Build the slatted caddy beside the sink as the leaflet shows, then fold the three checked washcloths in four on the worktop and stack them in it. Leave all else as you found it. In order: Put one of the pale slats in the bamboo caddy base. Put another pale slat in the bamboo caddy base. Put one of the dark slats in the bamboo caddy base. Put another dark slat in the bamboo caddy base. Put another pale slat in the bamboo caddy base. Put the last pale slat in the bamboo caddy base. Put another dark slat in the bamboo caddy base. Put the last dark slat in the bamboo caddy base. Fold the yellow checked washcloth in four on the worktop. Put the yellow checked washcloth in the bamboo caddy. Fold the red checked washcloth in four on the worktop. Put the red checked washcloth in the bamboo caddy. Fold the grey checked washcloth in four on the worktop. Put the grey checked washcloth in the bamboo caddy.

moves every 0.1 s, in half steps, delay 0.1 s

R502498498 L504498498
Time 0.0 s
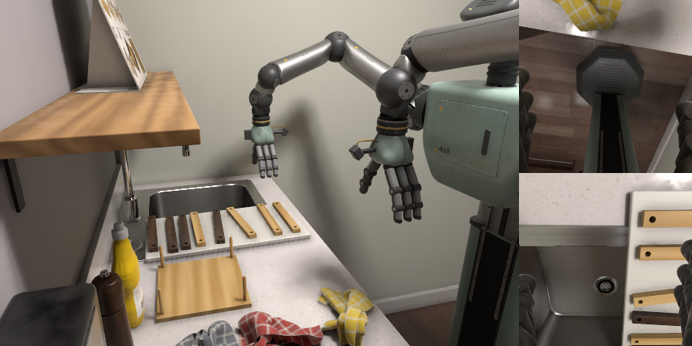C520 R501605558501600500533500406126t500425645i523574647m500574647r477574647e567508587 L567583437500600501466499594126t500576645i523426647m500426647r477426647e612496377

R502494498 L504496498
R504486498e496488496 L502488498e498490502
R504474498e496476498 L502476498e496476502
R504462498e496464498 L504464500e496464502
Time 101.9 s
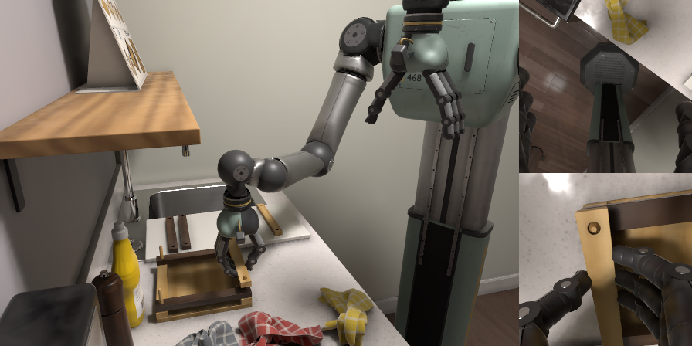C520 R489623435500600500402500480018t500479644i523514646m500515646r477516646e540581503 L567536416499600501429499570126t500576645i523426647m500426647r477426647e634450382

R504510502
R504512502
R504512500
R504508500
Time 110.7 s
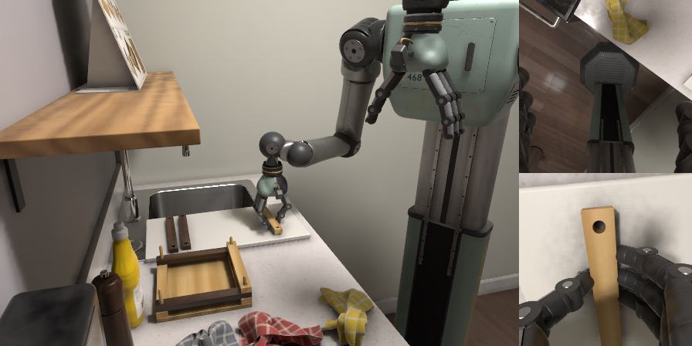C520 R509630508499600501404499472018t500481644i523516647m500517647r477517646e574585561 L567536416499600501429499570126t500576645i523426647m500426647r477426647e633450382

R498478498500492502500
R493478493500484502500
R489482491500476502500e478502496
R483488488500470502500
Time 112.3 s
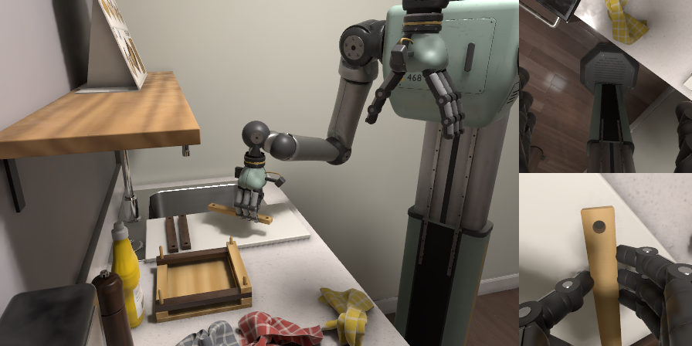C520 R493620498492600498466496406018t500481644i523516647m500517647r477517646e563588550 L567536416499600501429499570126t500576645i523426647m500426647r477426647e634450382

R481492486502464502500t500526488r500485494
R483492484502464502500
R483492482502462502500
R483494482502464500500
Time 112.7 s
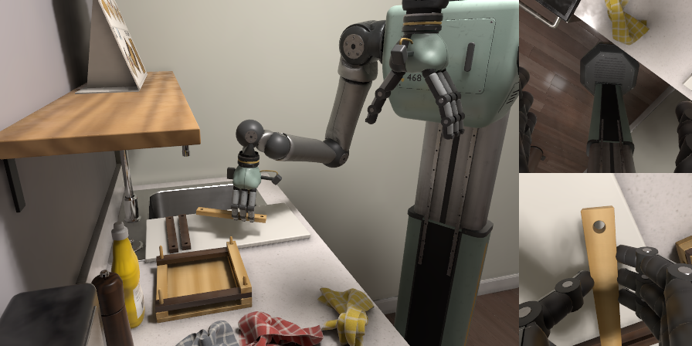C520 R489619495492600498489497401018t500481644i523516647m500517647r477517646e561589546 L567536416499600501429499570126t500576645i523426647m500426647r477426647e634450382

R483494482502464500500
R483492482502464500500
R483494482502464500500
R484494480502464502500
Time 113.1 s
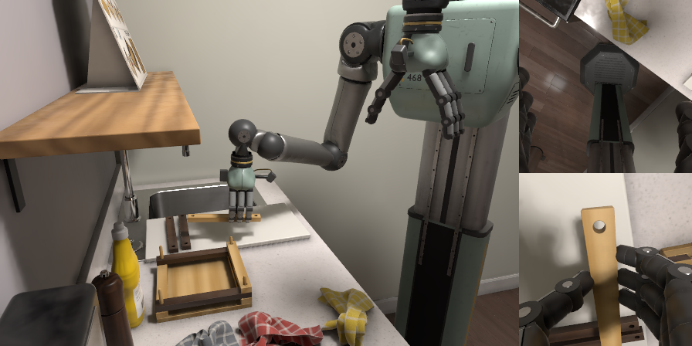C520 R484618490493600497520499402018t500481644i523516647m500517647r477517646e557590538 L567536416499600501429499570126t500576645i523426647m500426647r477426647e634450382

R484494480502464502500
R485492483502464500500
R483492482502462500500
R483494482502464500500
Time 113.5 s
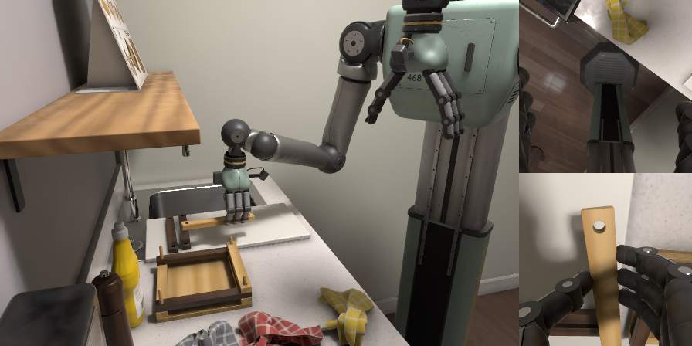C520 R481617487494600497543500410018t500481644i523516647m500517647r477517646e555590534 L567536416499600501429499570126t500576645i523426647m500426647r477426647e634450382

R483494482502464502500
R483494482502464502500
R485494483502464500500e480494478
R483492482502464500500
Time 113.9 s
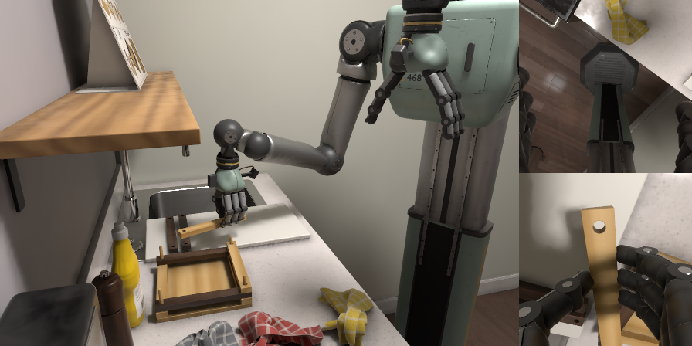C520 R477617482494600497566502425018t500481644i523516647m500517647r477517646e553589528 L567536416499600501429499570126t500576645i523426647m500426647r477426647e634450382

R483492482502464502500
R484492480502464502500
R486494481502464500500
R484494480502462500500
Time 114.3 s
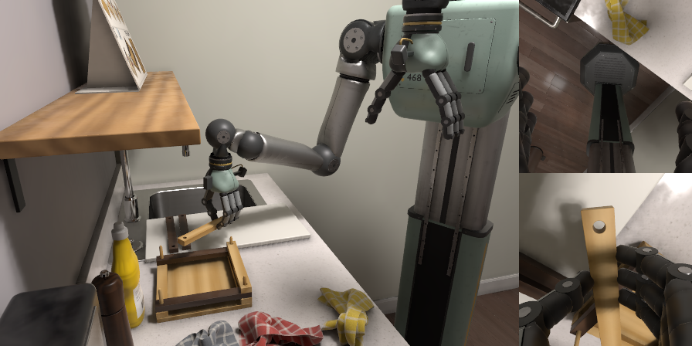C520 R473615478495600497584503446018t500481644i523516647m500517647r477517646e549588523 L567536416499600501429499570126t500576645i523426647m500426647r477426647e634450382

R483494482502462500500
R482494480502464502500
R482494474502464502500
R483496470502464500500
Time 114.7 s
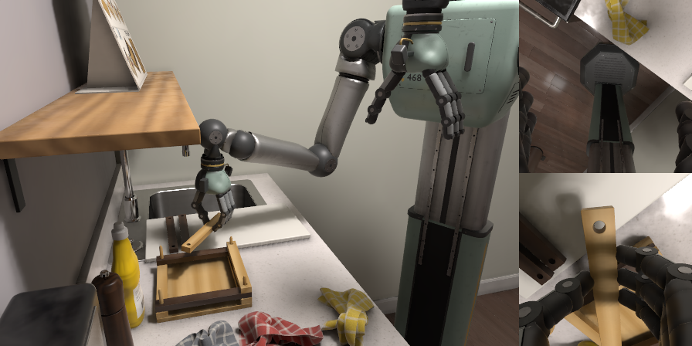C520 R468615474495600498596504471018t500481644i523516647m500517647r477517646e546586517 L567536416499600501429499570126t500576645i523426647m500426647r477426647e634450382

R481498468502464498500
R479498466502464498500
R479498464502464500500
R479498466500466500500
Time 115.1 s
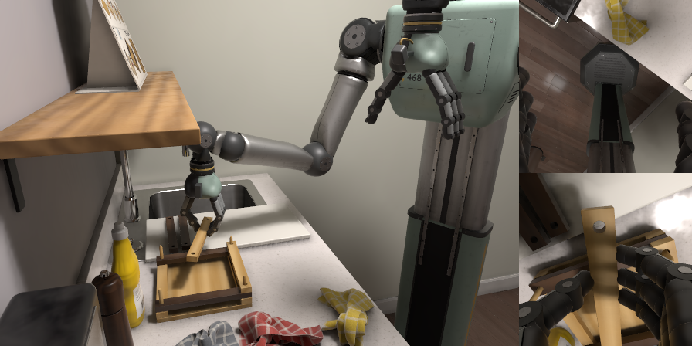C520 R463615465497600499600503502018t500481644i523516647m500517647r477517646e540583509 L567537416499600501429499570126t500576645i523426647m500426647r477426647e634450382

R479498466500468500500t500525489i500484493m500484493
R477498466500474500500
R477500466500482498500e471472463
R475500466500490498500
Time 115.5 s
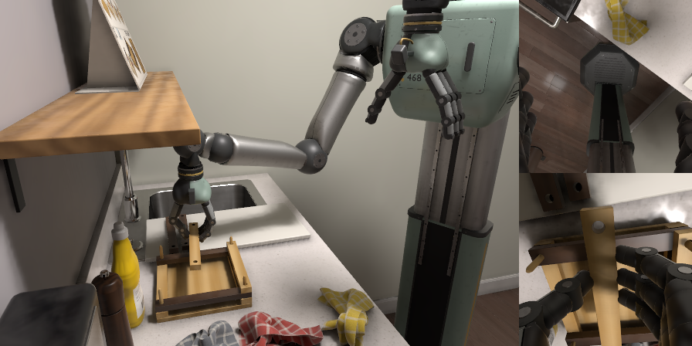C520 R458615459499600499598502520018t500481644i523516646m500516646r477517646e536579504 L567536416499600500429499570126t500576645i523426647m500426647r477426647e634450382

R475500466500494500500
R473500467
R473500467500500500500
R476500472
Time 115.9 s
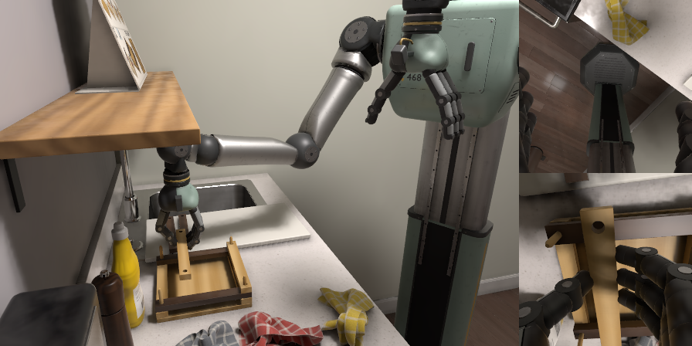C520 R451616450500600500597500524018t500481644i523516646m500516646r477516646e528572497 L567537416499600501429499570126t500576645i523426647m500426647r477426647e634450382

R480500476
R487498483
R493498489
hold
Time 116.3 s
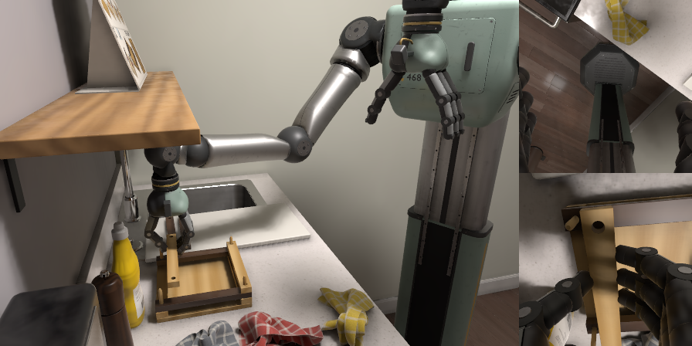C520 R448617446500600500597500524018t500481644i523516646m500516646r477516646e524568495 L567537416499600501429499570126t500576645i523426647m500426647r477426647e634450382

hold
R502496502500500500500
hold
R502498500
hold
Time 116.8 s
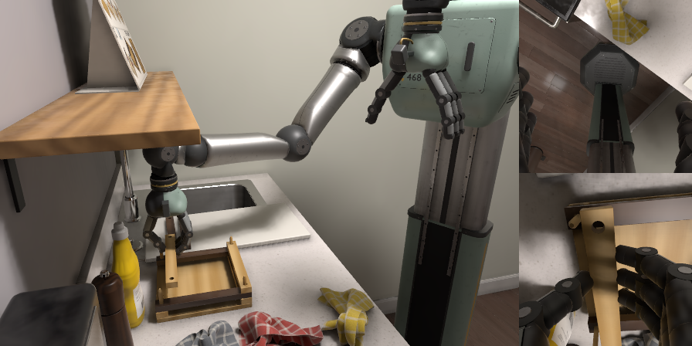C520 R447616446500600500597500524018t500481644i523516646m500516646r477516646e523567495 L567536416499600501429499570126t500576645i523426647m500426647r477426647e634450382

R502498500
R498496500
R494498499
R490498497
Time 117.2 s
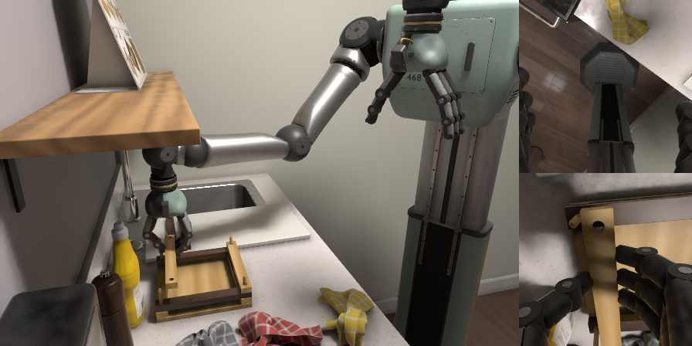C520 R447617446500600500597500524018t500481644i523516646m500516646r477516646e523567494 L567536416499600501429499570126t500576645i523426647m500426647r477426647e634450382

R488498497
R486498497
R486498497
R488498497
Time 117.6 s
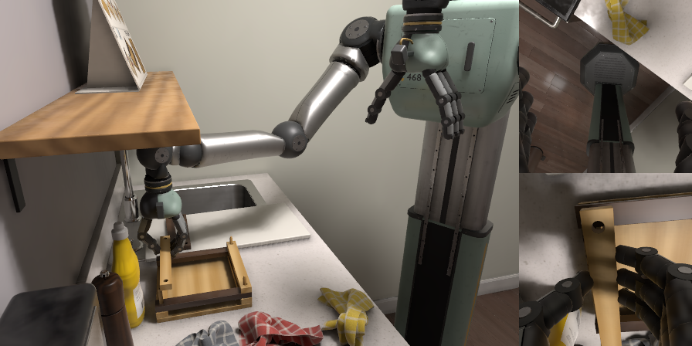C520 R444617445500600500597500524018t500481644i523516646m500516646r477516646e520564494 L567536416499600501429499570126t500576645i523426647m500426647r477426647e634450382

R494498497
R496498498
R500498500
hold
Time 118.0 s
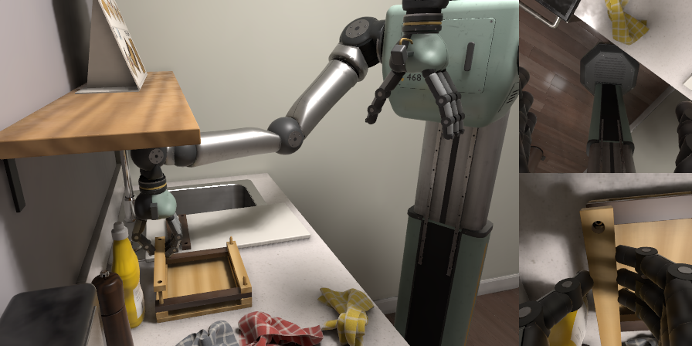C520 R441617444500600500597500524018t500481644i523516646m500516646r477516646e518561493 L567536416499600501429499570126t500576645i523426647m500426647r477426647e634450382

hold
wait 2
R506496501
hold
hold
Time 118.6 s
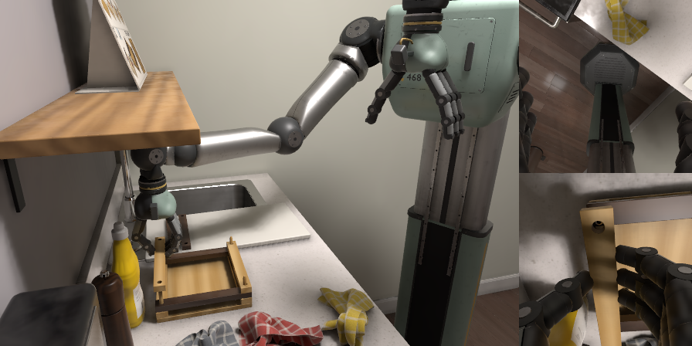C520 R442617444500600500597500524018t500481644i523516646m500516646r477516646e518561493 L567536416499600501429499570126t500576645i523426647m500426647r477426647e634450382

hold
R502500502
hold
R502502502
R504504502
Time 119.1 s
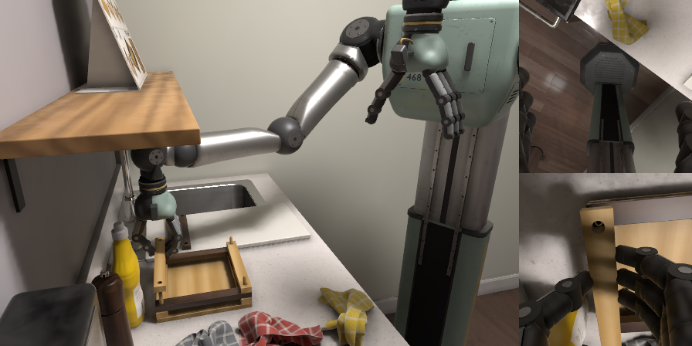C520 R442618444500600500597500524018t500481644i523516646m500516646r477516646e518561493 L567536416499600501429499570126t500576645i523426647m500426647r477426647e634450382

R504506502
R502508500
R502508500500502500500
R502508502
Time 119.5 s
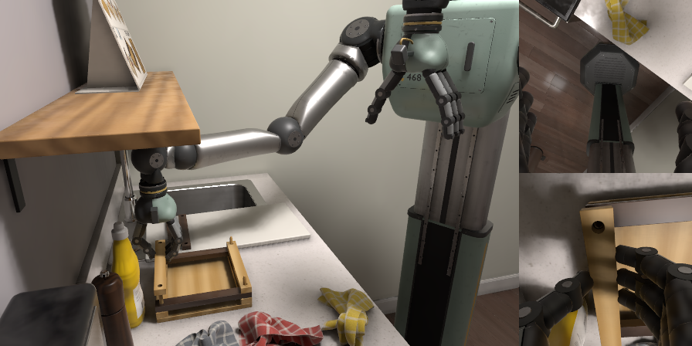C520 R441620444500600500597500524018t500481644i523516646m500516646r477516646e518561493 L567536416499600501429499570126t500576645i523426647m500426647r477426647e634450382

R502508502
R504508502
R504506502
R502506502
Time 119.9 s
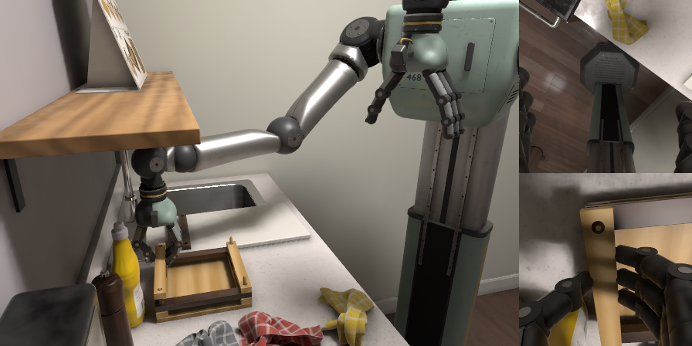C520 R441622444500600500597500523018t500481644i523516646m500516646r477516646e518561493 L567536416499600501429499570126t500576645i523426647m500426647r477426647e634450382

hold
R502500500
hold
R504498502
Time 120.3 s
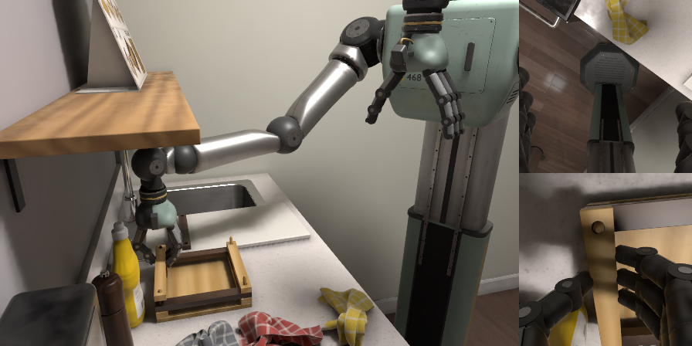C520 R441623444500600500597500523018t500481644i523516646m500516646r477517646e518561493 L567536416499600501429499570126t500576645i523426647m500426647r477426647e634450382

hold
hold
hold
R504502500
R504506500
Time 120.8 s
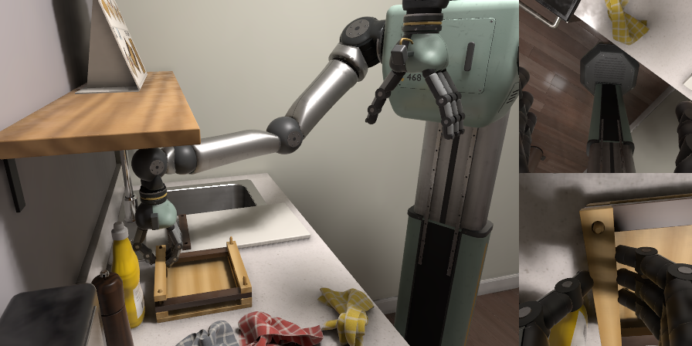C520 R441624444500600500597500523018t500481644i523516646m500516646r477516646e518561493 L567536416499600501429499570126t500576645i523426647m500426647r477426647e634450382

R502508500
R502508502498500500500
R504508502
R504506500
